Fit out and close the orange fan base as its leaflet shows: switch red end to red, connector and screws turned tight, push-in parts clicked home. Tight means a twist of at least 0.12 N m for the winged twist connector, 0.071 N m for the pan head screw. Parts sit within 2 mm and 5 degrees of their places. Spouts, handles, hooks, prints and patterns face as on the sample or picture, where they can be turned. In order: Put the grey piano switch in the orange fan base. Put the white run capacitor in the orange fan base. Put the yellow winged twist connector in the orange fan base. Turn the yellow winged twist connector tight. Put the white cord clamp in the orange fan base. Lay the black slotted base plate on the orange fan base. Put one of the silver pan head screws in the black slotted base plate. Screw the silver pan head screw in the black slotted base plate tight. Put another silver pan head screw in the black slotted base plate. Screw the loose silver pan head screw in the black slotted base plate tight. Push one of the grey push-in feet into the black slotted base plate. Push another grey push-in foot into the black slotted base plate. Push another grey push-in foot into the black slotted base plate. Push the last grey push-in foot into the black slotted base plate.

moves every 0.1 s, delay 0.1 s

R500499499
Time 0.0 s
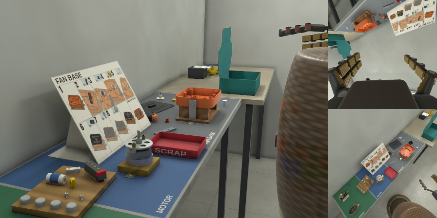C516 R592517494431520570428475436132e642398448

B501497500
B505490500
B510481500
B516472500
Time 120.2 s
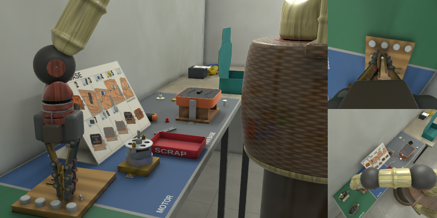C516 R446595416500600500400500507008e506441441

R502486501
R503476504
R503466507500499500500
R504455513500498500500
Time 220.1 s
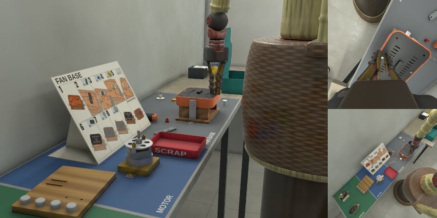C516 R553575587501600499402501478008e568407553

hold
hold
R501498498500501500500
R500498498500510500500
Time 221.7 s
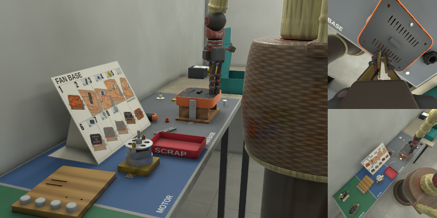C516 R551575588501600499478501598007e567408553

R500499502500542500500
R501499502500542501500
R501499502501542500500
R502499501501542500500
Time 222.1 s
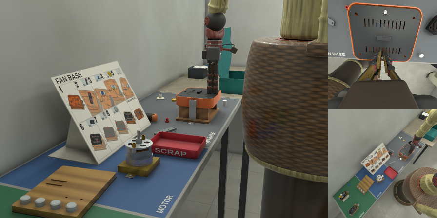C516 R551575589500600499539501592007e567408554

R502499501501541500500
R502499501501542500500
R503499501501542500500
R503499501501542500500
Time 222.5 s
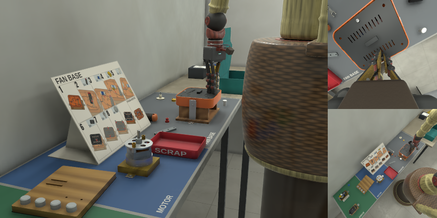C516 R552575589501600499585500553007e568408554

R503499500501542500500
R503499500501542500500
R503499500500542500500
R503499499500541499500
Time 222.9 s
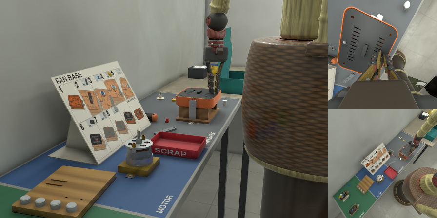C516 R553575589500600499600500495007e569408554

R503499499501541499500
R503499498501542499500
R503499498501542500500
R503499498501542500500
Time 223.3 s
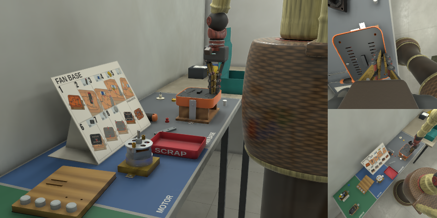C516 R553575589501600499579499438007e569408554

R503499497501542500500
R503499497500542499500
R502499497500542499500
R502499497500542500500
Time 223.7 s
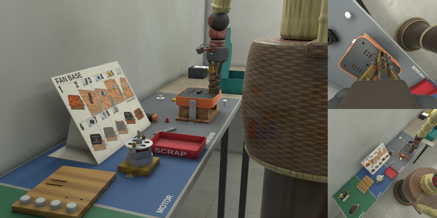C516 R554575588500600499529499404007e569408554

R502499496501542500500
R501499496500542499500
R501499496500542499500
R500499497500542500500
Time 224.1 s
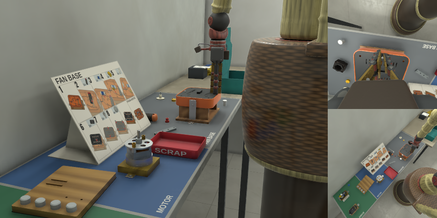C516 R554575588501600499468499405007e569408553

R500499497500541500500
R500499497500535500500
R500499497500527500500
R500499498500515500500
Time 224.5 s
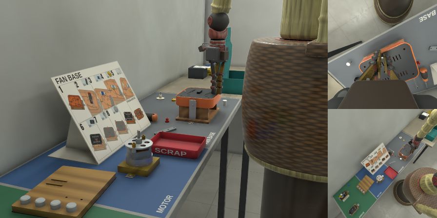C516 R553575587500600499424500436007e569408553

hold
R501499498500501500500
hold
hold
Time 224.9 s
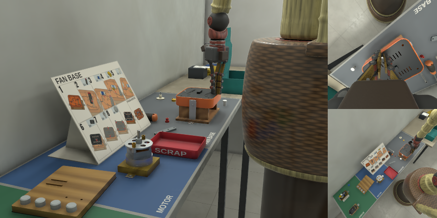C516 R553575587500600499418500443007e569408553

R501499498500499499510
R501499498500499499508
R501499498500500500500
hold
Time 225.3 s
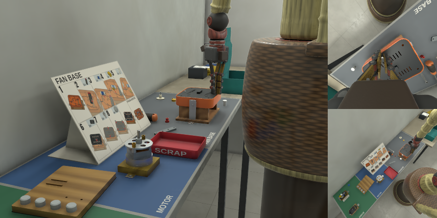C516 R553575587501600499418500443007e569408553

hold
hold
R500499499
hold
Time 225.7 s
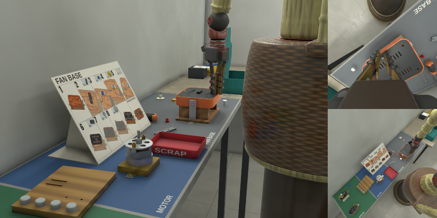C516 R554575587501600499418500443015e569408553

R500498499500498500500
R500497499500492500500
R501496500500482500500
R501496500500467500500
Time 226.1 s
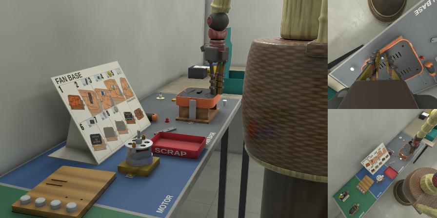C516 R553575587501600499423500436016e569407553

R502497500500453500500
R501498500500447501500
R501498501500445501500
R501499501500445500500
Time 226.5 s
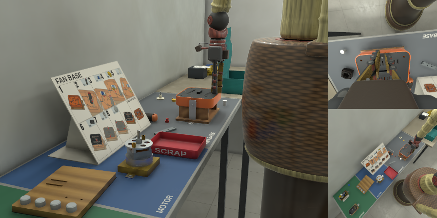C516 R554574587500600499479499402016e569407553

R501499501500445500500
R500498501500445500500
R499498501500445500500
R499498500500445500500
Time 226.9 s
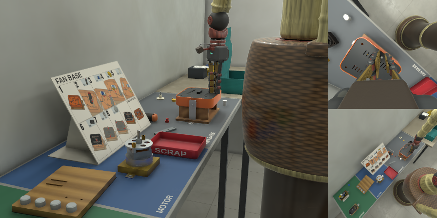C516 R554574588501600499556499417016e569408553

R499499499500445500500
R498498499500446501500
R498498499500446501500
R499498499500445500500
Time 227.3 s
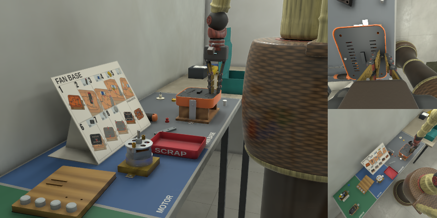C516 R553574589500600499598500482016e569408553

R499499498500445500500
R498499498500445500500
R498498498500445500500
R499498497500445500500
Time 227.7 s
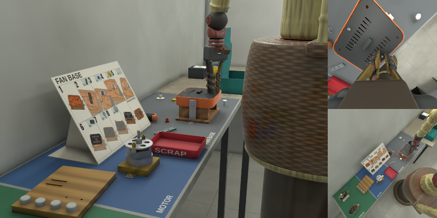C516 R552574589501600499581500559016e568408553

R499498497500445500500
R500499496500445500500
R500498497500445500500
R500498497500446500500
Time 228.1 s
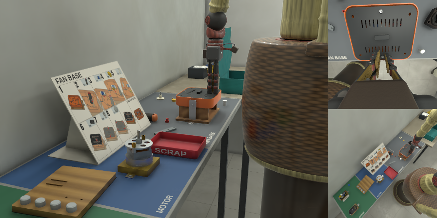C516 R552575588501600499514501599016e568408553

R500498497500446501500
R501499496500445500500
R502498497500445500500
R502498497500445500500
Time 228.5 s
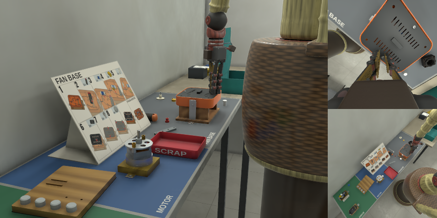C516 R552575587501600499439501579016e568407552

R502498498500445500500
R503499498500445500500
R503499498500448501500
R502500498500460501500
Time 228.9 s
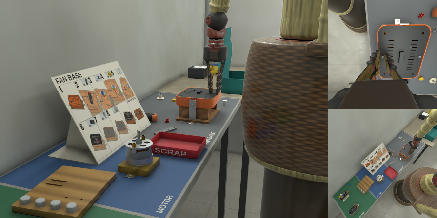C516 R553575587501600499401501511016e568407552

R501501498500473500500
R500501499500486500500
hold
R500500499
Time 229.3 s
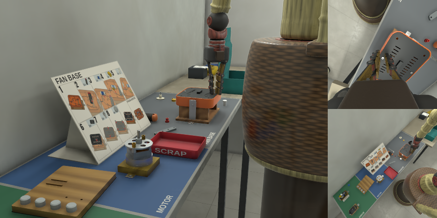C516 R553575586501600499403500477016e568408553

hold
Re495500505
R500499499
R500498499
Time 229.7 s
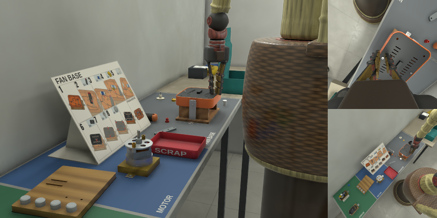C516 R553575586501600499403500477016e568407553

R499498499
R499498500
hold
R500498499
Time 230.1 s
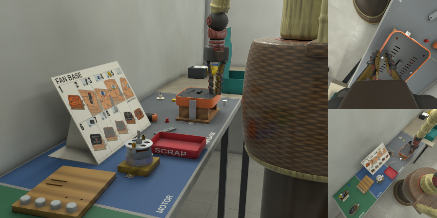C516 R553575587500600499403500477016e568407553

R500499498
R500500498
hold
hold
R501500499500500500485
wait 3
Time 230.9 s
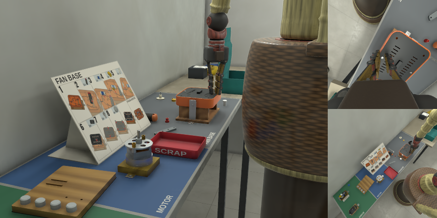C516 R553575587501600499403500477014e568408554

hold
hold
hold
hold
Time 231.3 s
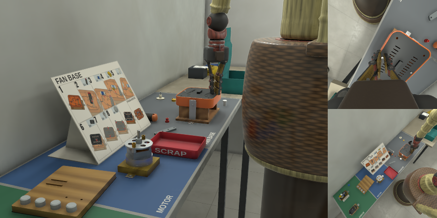C516 R553575587500600499403500477008e568408554

R500499498501506500500
R499499498501515500500
R498499499500526500500
R498499499500535500500
